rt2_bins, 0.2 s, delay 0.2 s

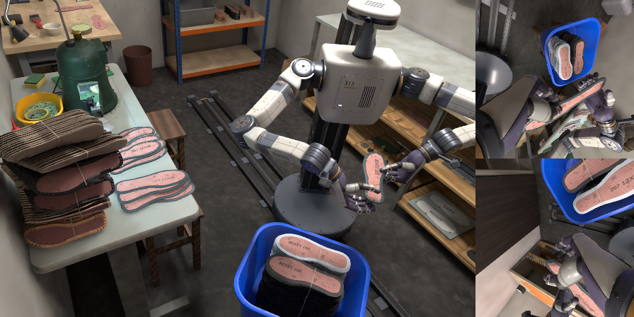R 609 -30 915, 11 99 0, 20 -2 -98, 47, tips 15 16 124, 21 78 126, 4 77 125, -13 78 122, -28 80 109. L 486 31 917, 13 -99 -2, -15 -4 99, 0, tips 15 -37 124, 21 -52 126, 4 -50 125, -13 -47 121, -28 -49 109. Base. Camera 1386 -457 1706, -76 1 -65, -4 100 6

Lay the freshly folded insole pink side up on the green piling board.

0 126 110 128 128 128 128 132 128 128 128 128 128 128 128 128 128 128 128 128 128 128 128 128 128 128 128 128 128 255 128 128 128 128 128 128 128 128 128 128 128 128 128 128 128 128 128 128
